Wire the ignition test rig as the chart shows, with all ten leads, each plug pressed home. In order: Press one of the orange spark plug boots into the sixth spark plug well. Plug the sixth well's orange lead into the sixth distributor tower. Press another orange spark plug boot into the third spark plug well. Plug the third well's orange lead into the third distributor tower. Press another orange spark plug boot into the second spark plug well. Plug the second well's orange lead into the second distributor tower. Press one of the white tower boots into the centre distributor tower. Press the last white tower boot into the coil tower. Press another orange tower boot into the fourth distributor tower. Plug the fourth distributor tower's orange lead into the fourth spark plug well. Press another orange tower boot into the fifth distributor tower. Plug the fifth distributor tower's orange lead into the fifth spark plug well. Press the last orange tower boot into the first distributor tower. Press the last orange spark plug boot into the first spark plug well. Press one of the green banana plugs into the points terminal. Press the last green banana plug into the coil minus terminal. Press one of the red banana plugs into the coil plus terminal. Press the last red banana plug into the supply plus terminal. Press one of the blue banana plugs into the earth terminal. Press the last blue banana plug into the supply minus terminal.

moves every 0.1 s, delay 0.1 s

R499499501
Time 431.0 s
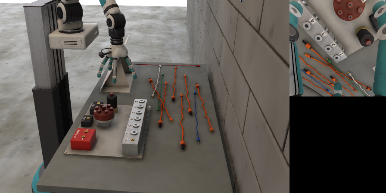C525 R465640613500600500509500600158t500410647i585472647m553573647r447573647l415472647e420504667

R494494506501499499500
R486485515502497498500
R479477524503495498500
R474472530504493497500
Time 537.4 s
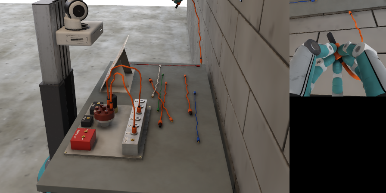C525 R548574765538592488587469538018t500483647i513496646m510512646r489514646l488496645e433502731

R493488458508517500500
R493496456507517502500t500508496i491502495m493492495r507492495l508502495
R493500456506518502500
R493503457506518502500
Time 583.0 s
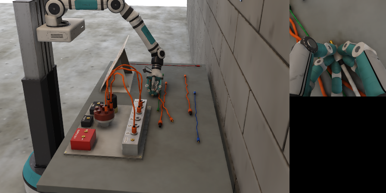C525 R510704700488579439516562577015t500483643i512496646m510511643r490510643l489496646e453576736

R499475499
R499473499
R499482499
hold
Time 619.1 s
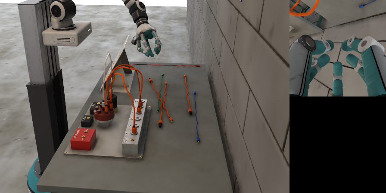C525 R511616620531568433592461502031t500476646i522493646m514519647r486519646l478493646e423504694

B533481500
B527484500
B520488500
B513492500
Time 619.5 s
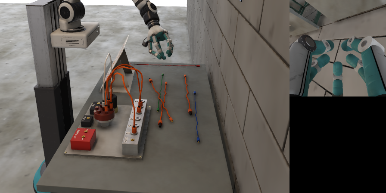C525 R522616613531568433592461502031t500476646i522493646m514519647r486519646l478493646e432504687

hold
hold
hold
hold
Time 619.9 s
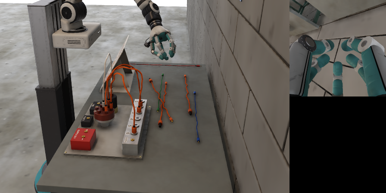C525 R523615612531568433592460502031t500476646i522493646m514519647r486519646l478493646e435504685

hold
hold
hold
hold
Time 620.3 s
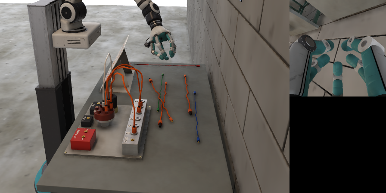C525 R524616611531568433592461502031t500476646i522493646m514519647r486519646l478493646e436505685

R500508502500496507500
R502518503500491513500
R503522504500489515500
R502521504500488515500
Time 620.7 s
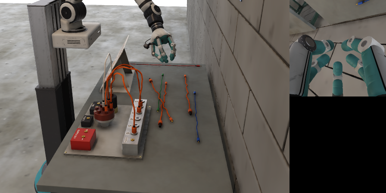C525 R525622613527572436596475512031t500476646i522493646m514519647r486519646l478493646e440507683

R502520504500488515500
R502520504500488515500
R502520504501488515500
R502521504502487514500
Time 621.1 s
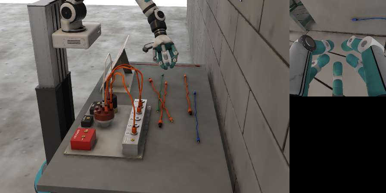C525 R526631615521578440596497529031t500476646i522493646m514519647r486519646l478493646e446512681

R502520503502487513500
R502521503502487513500
R502521504502486513500
R502521504502486513500
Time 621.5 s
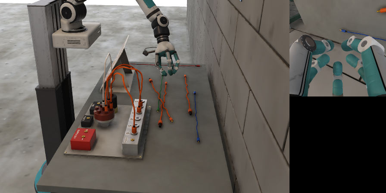C525 R527641616516583447586514548031t500476646i522493646m514519647r486519646l478493646e451517679

R502521504503486512500
R503521504504485512500
R502521504504485512500
R502521504504485511500
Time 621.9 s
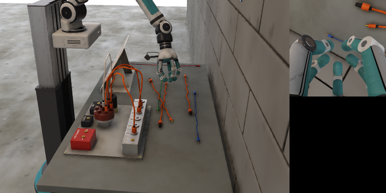C525 R529651618511588454570526566031t500476646i522493646m514519647r486519646l478493646e456523676

R502522504504484510500
R502522504504484509500
R502522504504484509500
R502521504505484509500
